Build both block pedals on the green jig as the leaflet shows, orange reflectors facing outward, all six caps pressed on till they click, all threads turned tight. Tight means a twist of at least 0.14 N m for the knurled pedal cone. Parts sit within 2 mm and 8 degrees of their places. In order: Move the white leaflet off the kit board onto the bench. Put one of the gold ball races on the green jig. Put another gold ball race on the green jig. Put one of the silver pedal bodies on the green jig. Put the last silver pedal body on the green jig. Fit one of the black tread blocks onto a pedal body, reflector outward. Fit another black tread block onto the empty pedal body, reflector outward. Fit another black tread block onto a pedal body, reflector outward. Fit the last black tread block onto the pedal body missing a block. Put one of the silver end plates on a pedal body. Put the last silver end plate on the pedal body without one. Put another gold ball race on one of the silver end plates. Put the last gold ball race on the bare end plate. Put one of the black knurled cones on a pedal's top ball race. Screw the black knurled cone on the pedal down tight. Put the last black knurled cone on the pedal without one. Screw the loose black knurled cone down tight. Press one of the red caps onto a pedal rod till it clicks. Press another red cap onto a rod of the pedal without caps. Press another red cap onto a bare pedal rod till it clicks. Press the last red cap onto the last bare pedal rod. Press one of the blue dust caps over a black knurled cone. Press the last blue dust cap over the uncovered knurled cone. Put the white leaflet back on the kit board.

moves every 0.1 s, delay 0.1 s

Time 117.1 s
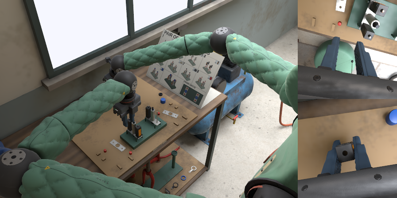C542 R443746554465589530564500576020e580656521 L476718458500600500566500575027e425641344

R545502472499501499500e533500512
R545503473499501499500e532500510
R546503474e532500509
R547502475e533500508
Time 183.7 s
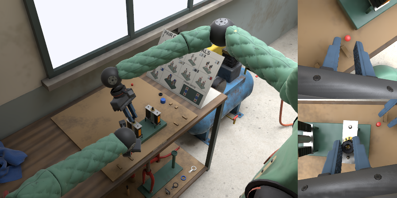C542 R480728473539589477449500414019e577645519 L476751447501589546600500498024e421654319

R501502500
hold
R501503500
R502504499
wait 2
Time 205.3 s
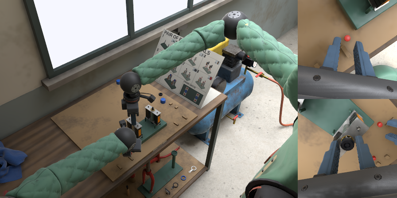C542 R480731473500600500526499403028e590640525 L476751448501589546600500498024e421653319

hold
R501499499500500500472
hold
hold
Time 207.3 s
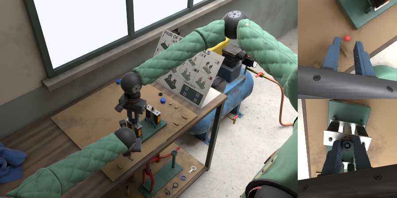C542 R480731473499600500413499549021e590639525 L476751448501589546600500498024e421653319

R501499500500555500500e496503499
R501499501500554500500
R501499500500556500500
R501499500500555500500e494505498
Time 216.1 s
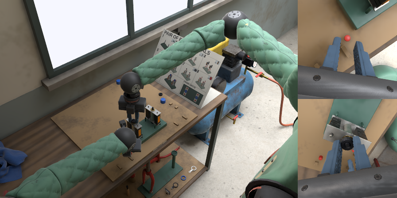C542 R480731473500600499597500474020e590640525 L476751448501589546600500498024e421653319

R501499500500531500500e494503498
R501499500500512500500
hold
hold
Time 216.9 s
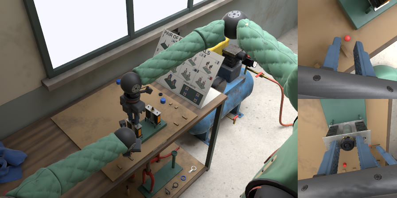C542 R480731473500600500573500432028e590640525 L476751448501589546600500498024e421653319

R501499500500496500500
R501498499500477500500
R501498499500456500500e494504498
R501499500500446500500
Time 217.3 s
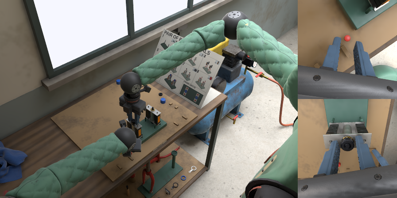C542 R480731473500600500591500459028e590640525 L476751448501589546600500498024e421653319

R501498500500444501500e495502498
R501499500500444501500
R501498499500445500500e496503499
R501499499500446499500
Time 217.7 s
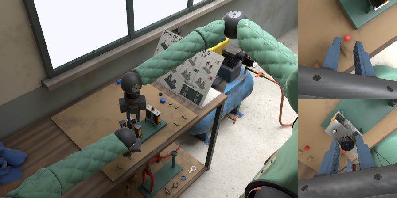C542 R480731473500600500595500530028e590640525 L476751448501589546600500498024e421653319

R501499499500445500500e496504499
R501500500500444500500
R501498500500443500500e496505499
R501498500500445500500
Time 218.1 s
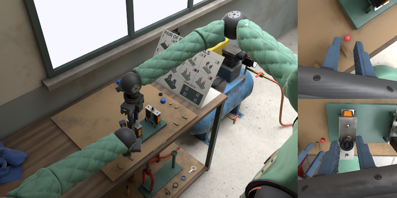C542 R480731473500600500544500590028e590640525 L476751448501589546600500498024e421653319

R501498500500444500500e496504499
R501499500500444500500e494504498
R501498499500445500500
R501499499500445500500e497502499
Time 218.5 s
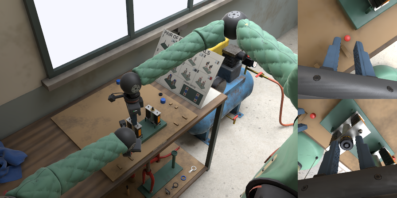C542 R480731473500600500454500589028e589640525 L476751448501589546600500498024e421653320

R501498500500445500500
R501498500500445500500e496505499
R501499499500444500500e496504499
R501499499500444500500
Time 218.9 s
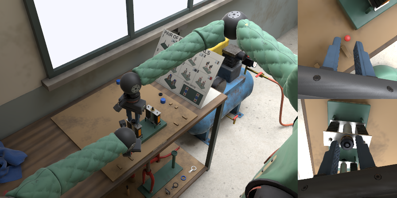C542 R480731473500600500407500536028e590640525 L476750448501589546600500498024e421653319

R501499500500445500500e497503499
R501498500499445500500
R501498500500444500500e496504499
R501499500500444500500
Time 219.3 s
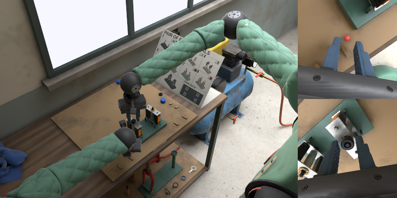C542 R480731473500600500410500456028e589640525 L476751448501589546600500498024e421653319

R501498499500445501500e497502499
R501499499499445500500
R501498500500445500500e496504499
R501499500500445500500
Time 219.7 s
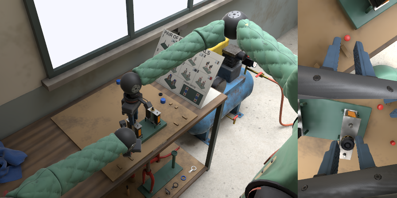C542 R480731473500600500471500404028e590640525 L476751448501589546600500498024e421653319

R501499499500448501500e496505499
R501499499500467500500
R501498500500488500500
hold
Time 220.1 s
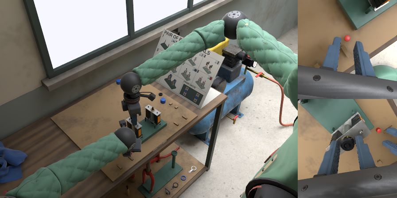C542 R480731473500600500529500404028e589640525 L476751448501589546600500498024e421653320

R501498500500500500472
hold
hold
hold
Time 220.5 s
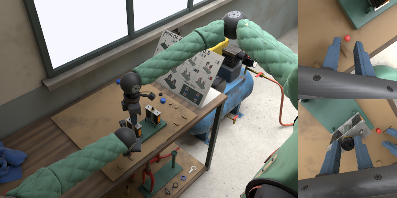C542 R480731473500600500530500405020e590640525 L476751448501589546600500498024e421653320

hold
hold
R501499500500504501500
R501499500500522500500
R501499500500542500500e495502498
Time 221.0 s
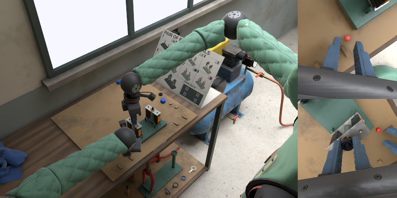C542 R480731473500600500524500403019e590640525 L476751448501589546600500498024e421653320

R501499500500552500500
R500499500500553500500
R501499500501555500500e496503499
R501499501501555500500
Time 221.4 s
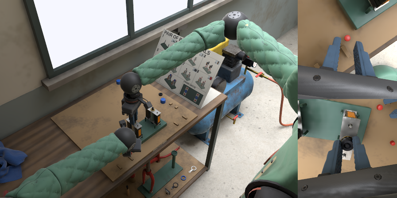C542 R480731472500600500443500418019e590640525 L476751448501589546600500498024e421653319

R501499501501554500500e496502499
R501499501500554500500
R501499501500555500500e494503498
R501499501501554500500
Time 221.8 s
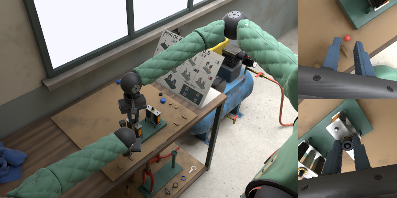C542 R480731472500600500403500474019e590640525 L476751447501589546600500498024e421653319

R501499501501555500500e494503498
R501499501500554500500
R501499501500553500500e494503498
R502499501500554499500
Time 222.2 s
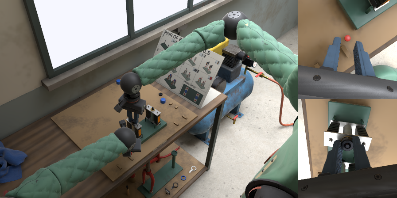C542 R479731472500600500414500551019e590640525 L476751448501589546600500498024e421653319

R502499501500555499500
R502499501500555500500e497504499
R502499500501555500500
R501498500501556500500e494503498
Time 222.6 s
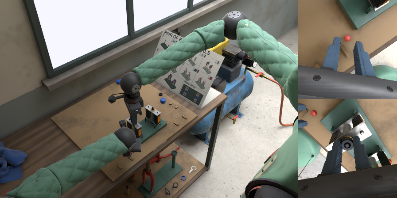C542 R480731473500600500475500597021e590640525 L476751448501589546600500498024e421653319

R501498500500556500500
R501498500500556500500e497502499
R501499500500553500500
R501499500500555500500e496504499
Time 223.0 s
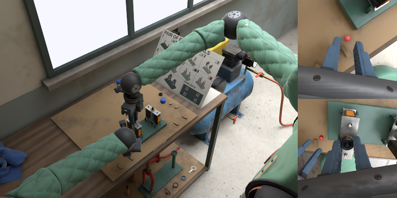C542 R480731473500600500553500585021e589640525 L476751448501589546600500498024e421653319

R501499500500555500500
R501499500500551500500e496504499
R502499500500531500500
hold
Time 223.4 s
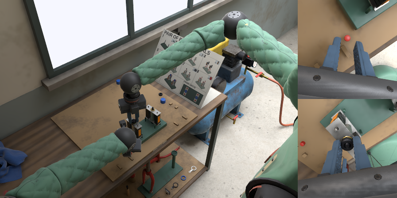C542 R480731473500600499596500526021e590640525 L476751448501589546600500498024e421653320

hold
R501498500501501500500
hold
R501498500500501500500
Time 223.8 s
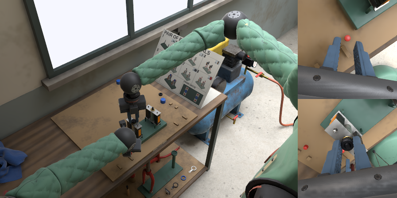C542 R480731473500600500597500523020e590640525 L476751448501589546600500498024e421653320

R501498500500501500510
R501498500500501500508
hold
hold
R502497500
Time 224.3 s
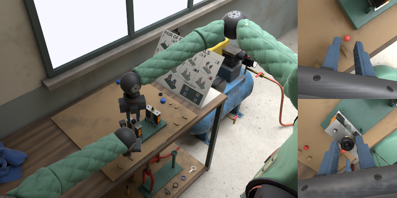C542 R480731473500600500598500522028e590640525 L476751448501589546600500498024e421653320

R502489502500498500500
R502482507500493500505
R505487523500483500500
R510498539500473500500e516503505
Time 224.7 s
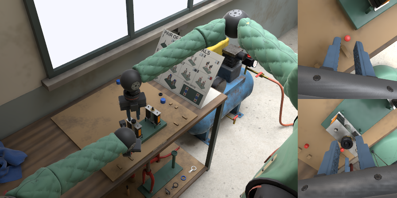C542 R480727474500600500596500526033e591638525 L476751448501589546600500498024e421653320

R514506549500466500500e520506506
R514508550500463501500e520510506
R516509547500462500500e521511506
R517510543500462500500e518512505
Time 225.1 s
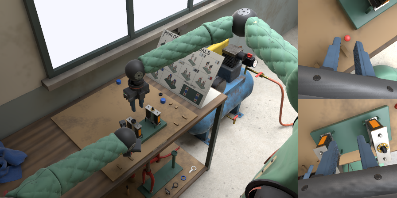C542 R484729493500600500574500567033e601639528 L476751448501589546600500498024e421653319

R519510541500462500500e517512504 Le501504504
R520508539500463500500e516508503
R521510538501462500500e517509503
R521508539501462501500
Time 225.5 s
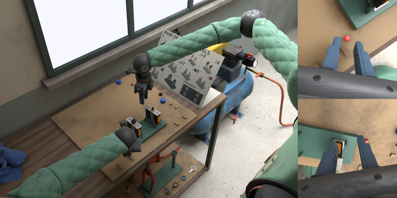C542 R491734511500600499528501596033e611642531 L476751448501589546600500498024e421654319

R522510537500463500500
R523514536500463500500e513513502
R521515538500462500500e512511502
R521516539501462500500e507510501
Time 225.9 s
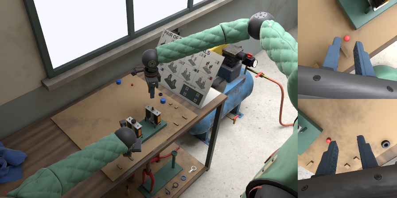C542 R500739529500600499471501596033e622645532 L476751448501589546600500498024e421653319

R521519540501463500500
R520517539501466500500
R518518533500472500500
R512515522500480500500
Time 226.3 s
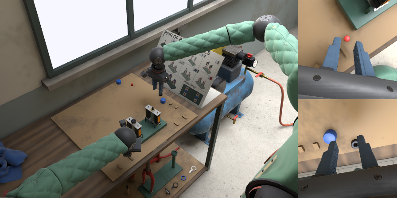C542 R509747546500600500426500567033e628649533 L476751448501589546600500498024e421653319

R507509511501489500500
hold
hold
R500497499500500500500
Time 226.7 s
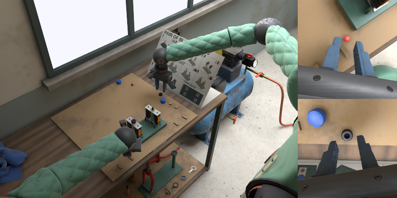C542 R512752553500600500415500552033e630652533 L476751448501589546600500498024e421653319

hold
R500502498e490502499 L501503501
R499510497500499501500 L501511504499500500500
R499514497 L501516506
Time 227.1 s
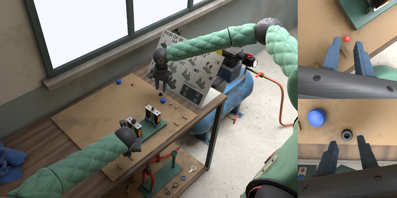C542 R512752553500600500415500552033e630652533 L476751448501589546600500498024e421654320

R500516498 L500517507
R499509499 L500511505
R500505498 L500506502
R500502498 L501502501
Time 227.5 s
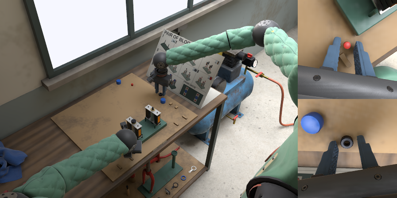C542 R512759552500600500414500551033e628655533 L476758451501589545600500498024e421657324

hold
hold
R500498499500500500467 L500499499500500500476
hold
hold
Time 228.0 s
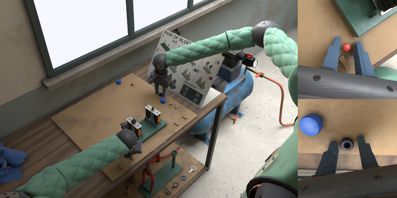C542 R512760552500600500414500551033e628655533 L476759452501589545600500498024e422658325

hold
hold
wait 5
R500497498 L500498497
hold
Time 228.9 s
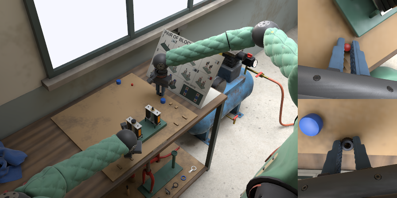C542 R512760552500600500414500551020e628655533 L476759452501589545600500498012e422658325

R500497498
L500499499
hold
R500496498500499500500
R499484493500494500500
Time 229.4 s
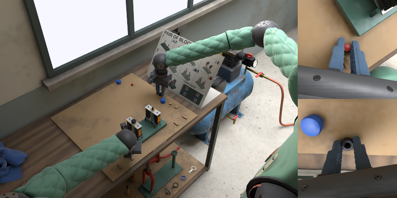C542 R512759552500600500414500551020e628655533 L476759451501589545600500498012e422658324

R498470486501487500500
R495462472501476500500
R493463459500468500500e494486500
R492467452500463499500e491486501
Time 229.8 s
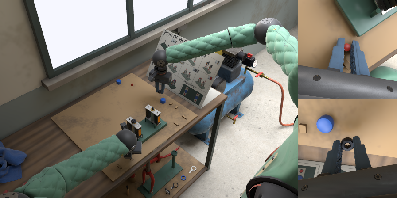C542 R510750546499600500406499533020e630651533 L476759451501589545600500498012e422658324

R492470451500462500500e489489500
R494476451499462499500e490495500
R493473451499461500500e485489499
R493477451500462500500
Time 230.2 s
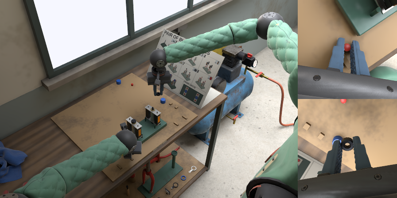C542 R507737526499600500403499478020e630645533 L476759451501589545600500498012e422658324

R490475448500461500500
R488476448500464500500
R488481453500468499500e473494498
R489490463500476500500e473496497
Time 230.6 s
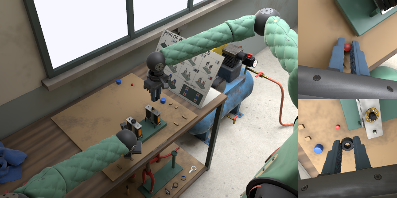C542 R504728505499600500429500430020e624640533 L476759451501589545600500498012e422658324

R493500476500485500500
R497504488499493500500
R499499496
hold
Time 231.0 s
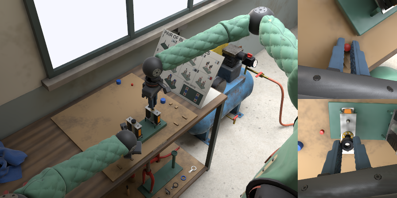C542 R501726493500600500449500414020e618639532 L476759451501589545600500498012e422658324

hold
R500499500
R500501500
R500503500
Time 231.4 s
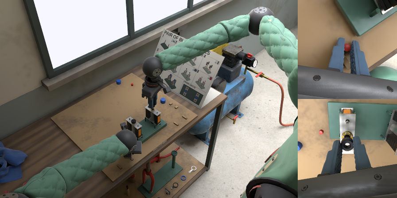C542 R501727494500600500449499414020e618639532 L476759451501589545600500498012e422658324

R500505500
R500505499
R501504499
hold
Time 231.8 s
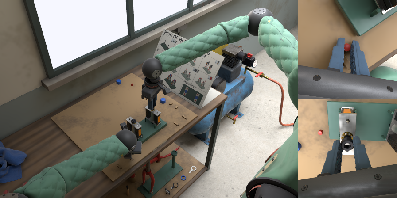C542 R501729494500600500449500414020e617640532 L476759451501589545600500498012e422658324

hold
R500502499
R499500501
R498498500501500500500
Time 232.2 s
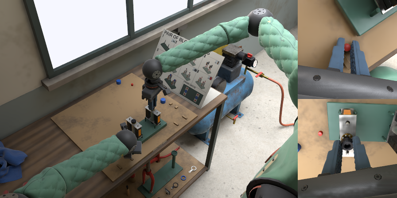C542 R501729494500600499449500414019e617641532 L476759451501589545600500498012e422658324

hold
R499498499
R500498499
R501498500
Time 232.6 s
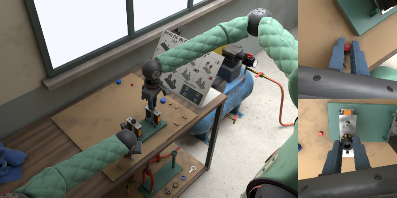C542 R501729494501600500449500414019e617641532 L476759451501589545600500498012e422658324

hold
R500498501
hold
R499498501
R498498501
